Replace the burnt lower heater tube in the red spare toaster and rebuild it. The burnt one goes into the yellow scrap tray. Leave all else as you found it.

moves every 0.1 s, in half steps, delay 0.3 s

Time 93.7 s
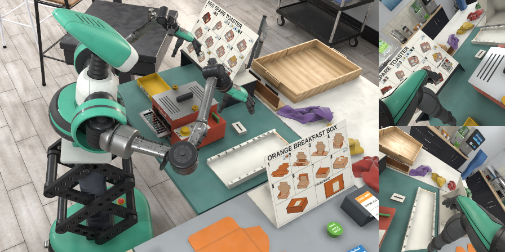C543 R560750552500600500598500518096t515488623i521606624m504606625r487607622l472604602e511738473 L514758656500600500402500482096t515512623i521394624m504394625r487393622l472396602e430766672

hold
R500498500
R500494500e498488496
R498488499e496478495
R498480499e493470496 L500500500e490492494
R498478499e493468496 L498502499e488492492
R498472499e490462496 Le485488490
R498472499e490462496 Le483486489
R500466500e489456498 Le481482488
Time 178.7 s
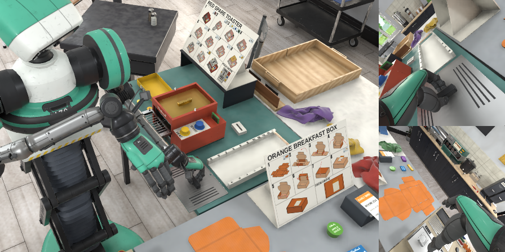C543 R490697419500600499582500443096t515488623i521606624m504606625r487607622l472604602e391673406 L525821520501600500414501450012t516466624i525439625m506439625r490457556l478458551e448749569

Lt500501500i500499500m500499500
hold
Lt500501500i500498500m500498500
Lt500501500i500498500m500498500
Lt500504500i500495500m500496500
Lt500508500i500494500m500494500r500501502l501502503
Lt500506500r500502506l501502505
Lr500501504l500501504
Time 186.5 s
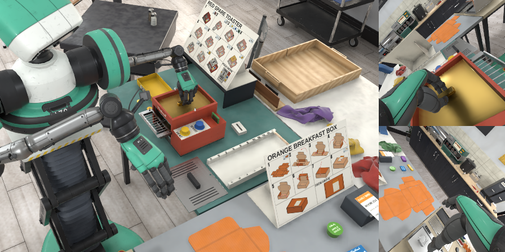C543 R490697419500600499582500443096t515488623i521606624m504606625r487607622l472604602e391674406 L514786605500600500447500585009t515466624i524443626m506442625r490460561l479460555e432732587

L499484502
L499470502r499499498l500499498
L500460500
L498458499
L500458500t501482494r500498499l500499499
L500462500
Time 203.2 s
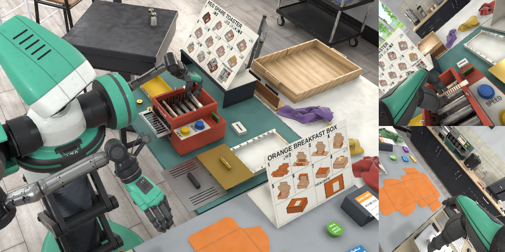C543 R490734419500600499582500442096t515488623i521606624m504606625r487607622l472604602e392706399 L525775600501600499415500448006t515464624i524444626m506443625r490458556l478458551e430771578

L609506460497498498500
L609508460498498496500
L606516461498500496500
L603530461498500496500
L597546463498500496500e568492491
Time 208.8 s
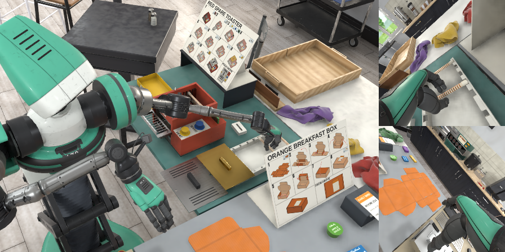C543 R490734419500600499582500442096t515488623i521606624m504606625r487607622l472604602e392706399 L610817567500600500418500443020t515470624i523436625m507436626r490459564l478460558e505761565

L481468504499500502500
L460468510498500503500
L443462516
L453472515
hold
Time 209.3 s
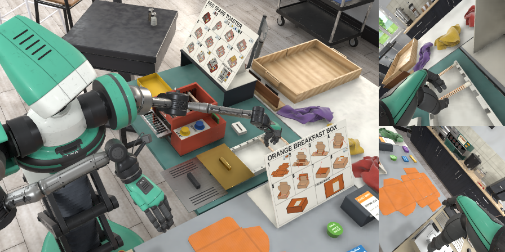C543 R490734419500600499582500442096t515488623i521606624m504606625r487607622l472604602e392706399 L609810567500600500418500443021t515471624i523436625m507436626r490460566l478460559e503760568

hold
hold
hold
L461478509498502503500
L423456520497502505500
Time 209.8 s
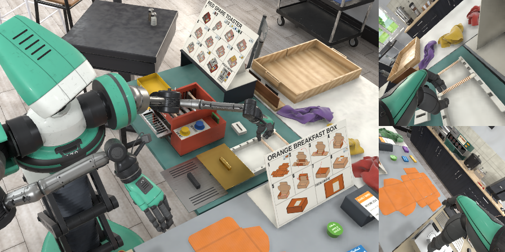C543 R490734419500600499582500442096t515488623i521606624m504606625r487607622l472604602e392706399 L600805570499600499418499443021t515471624i523435625m507436626r490460566l478460559e496763573

L402444527497502505500l501501500
L402444527497502505500e428512535
L403444526497502505500
L403444526498502506500
L402446527497502508500
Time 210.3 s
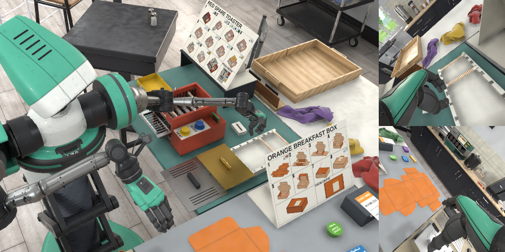C543 R490734419500600499582500442096t515488623i521606624m504606625r487607622l472604602e392706399 L589799572497600498418496444021t515471624i523435625m507436626r490460566l478461559e487766578

L400448526497502508500
L397454527496502507500
L397460527496502507500
L396464529496502507500e429504507
L395466528496502507500
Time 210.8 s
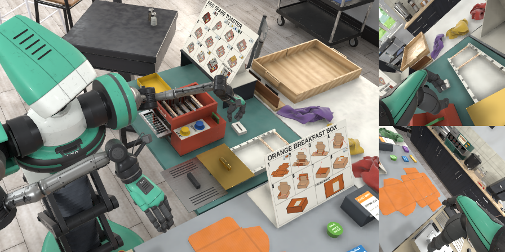C543 R490734419500600499582500442096t515488623i521606624m504606625r487607622l472604602e392706399 L565785579494600496417492445021t515471624i523435625m507436626r490460566l479461559e470769584

L392472528497500508500
L392480528497502508500e407484505
L389490529496502507500e398482496
L388498530496502507500e396492481
L389504529496502507500e409508461
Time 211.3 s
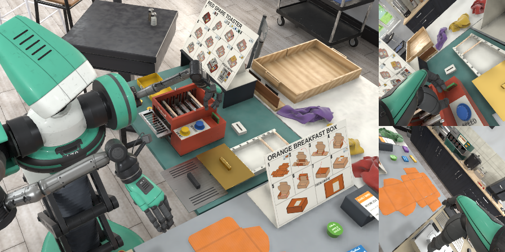C543 R490734419500600499582500442096t515488623i521606624m504606625r487607622l472604602e392706399 L539776586490599493417487446021t515471624i523435625m507436626r490460566l479461559e452771584

L395508528496502507500e431528444
L409512523e461546435
L427516518497502505500e486550436
L453518510e497538453
L475520505e503526466
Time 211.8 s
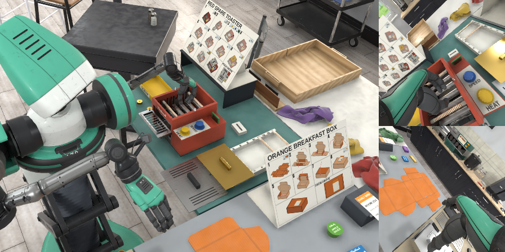C543 R490734419500600499582500442096t515488623i521606624m504606625r487607622l472604602e392706399 L511776593485598490417482448021t515471624i523435625m507436626r490460566l479461559e428771578

L490528505e506526468
L496532502e513528465
L500524500e510520473
hold
hold
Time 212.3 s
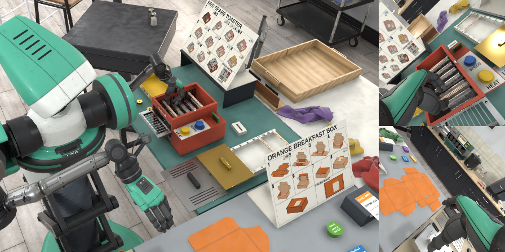C543 R490734419500600499582500442096t515488623i521606624m504606625r487607622l472604602e392706399 L500781596483598489417480449021t515471624i523435625m507436626r490460566l479461559e426781565

hold
L497516501e506514483
L497534501500498500500e512526463
L500540500e513526458
L501532498e510518466
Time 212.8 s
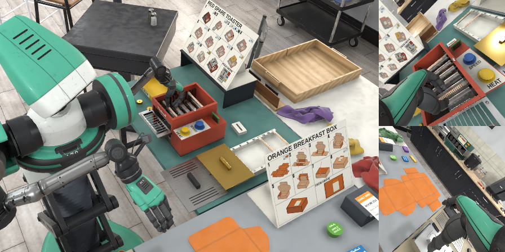C543 R490734419500600499582500442096t515488623i521606624m504606625r487607622l472604602e392706399 L500784596482598489417479449021t515471624i523435625m507436626r490460566l479461559e428783562

L500522500e509514475
L500514500e510512480
Le508506491
hold
hold
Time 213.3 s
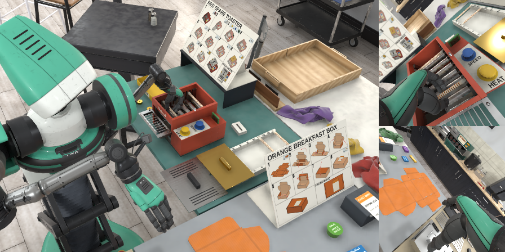C543 R490734419500600499582500442096t515488623i521606624m504606625r487607622l472604602e392706399 L500792596482598489417479448021t515471624i523435625m507436626r490460566l479461559e430788554

Lt500498500i500502500m500504500
Lt500495500i500505500m500506500
Lm500506499
Lt500496500i500505500m500506499
Lt500496500i500505500m500501500
Lt500496500i500505500
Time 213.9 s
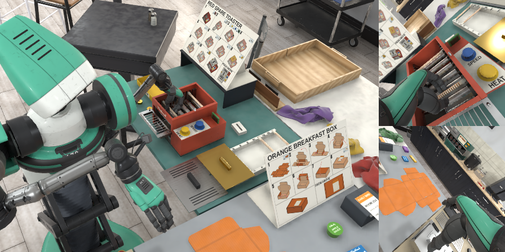C543 R490734419500600499582500442096t515488623i521606624m504606625r487607622l472604602e392706399 L500792596483598489417479448016t515469624i524437625m507439626r490460566l479461559e431789553

Lt500496500i500500499
Lt500499499i500502499m500503499
Lt500495498i499505498m499505498r500500499l500499499
Lt501491497i499508498m499507497r500500497l500500497
Lt501490497
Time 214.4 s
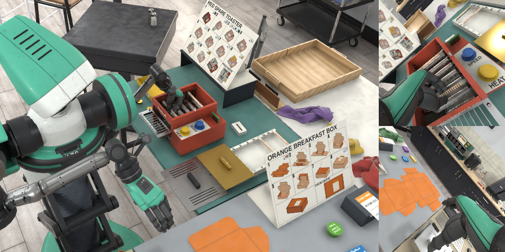C543 R490734419500600499582500442096t515488623i521606624m504606625r487607622l472604602e392706399 L500792596483598489417479448008t515464625i524442626m507441626r490460566l479461559e431789553

Lr500500497l501500497
Lr500500497
Li498507498r500500497l501499498
Lr500500497l500500498
hold
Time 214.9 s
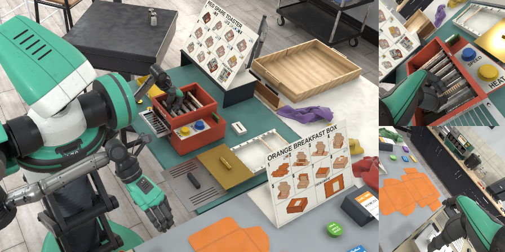C543 R490734419500600499582500442096t515488623i521606624m504606625r487607622l472604602e392706399 L500792596483598489417479448006t515463624i524443626m506442625r490460563l479461556e431789553

L497486501r500499497l500500498e516504501
L497464501e543512506
L498444499e549504524
L500438500r499499499l500499499e515484550
L503446499e487468561
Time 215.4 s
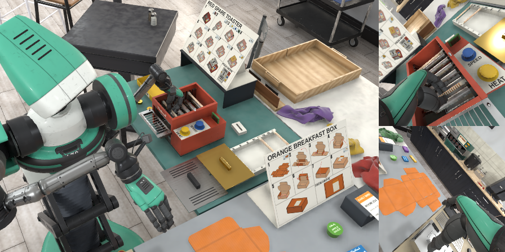C543 R490734419500600499582500442096t515488623i521606624m504606625r487607622l472604602e392706399 L500791596483598489417479448006t515463624i524443626m506442625r490460559l479461553e432789553

L506464499e484470547
L522476495r500499499l500499499e502480537
L549478491499500497500e523484538
L576478485500500496500e534476550
L598478480500500493500e535460565
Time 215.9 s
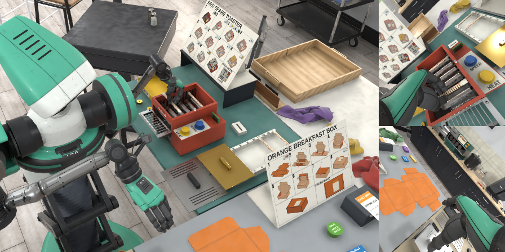C543 R490734419500600499582500442096t515488623i521606624m504606625r487607622l472604602e392706399 L500779596483598489417480448005t515463624i524443626m506443625r490459557l478459552e436786562

L607484478500500493500e528444575
L609494477500498493500e528436575
L610500476501498491500e536436566
L613506475501500491500e555454544
L591506480500500493500e555478521
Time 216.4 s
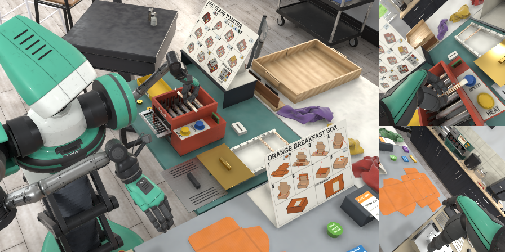C543 R490734419500600499582500442096t515488623i521606624m504606625r487607622l472604602e392706399 L520774592486598489416482448005t515463624i524443626m506443625r490458556l478459551e443778577

L550504489
hold
hold
hold
L500498500501500498500
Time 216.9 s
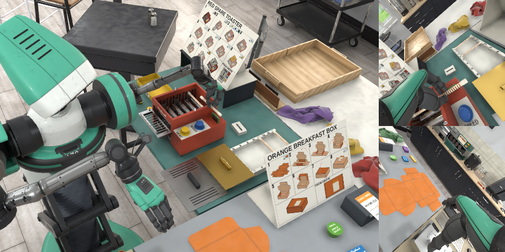C543 R490734419500600499582500442096t515488623i521606624m504606625r487607622l472604602e392706399 L543775587490599489416486448005t515463624i524443626m506443625r490458556l478459551e454768587

hold
L524500496501500498500
L564504486500500496500
L599510478502500494500
L612518477502500494500
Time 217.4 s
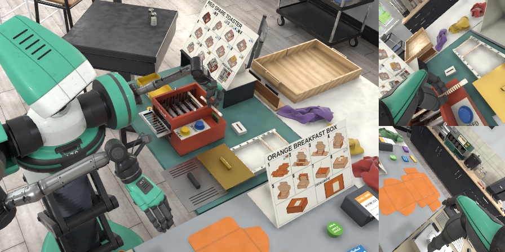C543 R490734419500600499582500442096t515488623i521606624m504606625r487607622l472604602e392706399 L543775587491599490416487448005t515463624i524443626m506443625r490458556l478459551e454768586

L609528477502500494500
L603540476500500493500
L601550476500498493500t500490496i499507497m500504498r500499499e560490488
L599556478501498491500e559488486
L598558480503500492500
